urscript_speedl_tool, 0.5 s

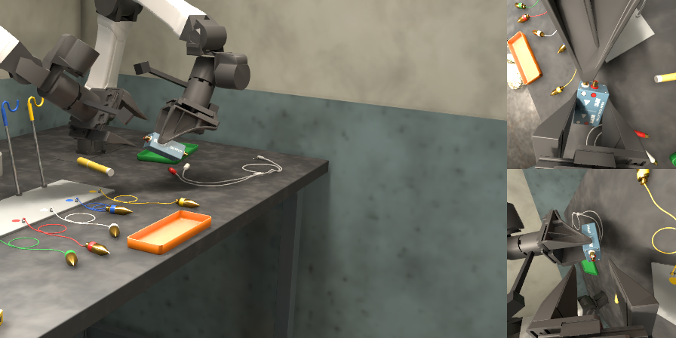R -210 286 1356, 55 53 65, -26 84 -47, 56. L -172 309 1387, -27 85 -45, -42 31 85, 45. Camera 413, 1 25 97, 100 -6 0

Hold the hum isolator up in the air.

speedl(in_tool([0.000, 0.000, 0.000, 0.00, 0.00, 0.00]), a=5) # right
rq_move(65) # right
speedl(in_tool([0.078, -0.031, -0.013, 0.06, 0.01, -0.05]), a=5) # left
rq_move(138) # left
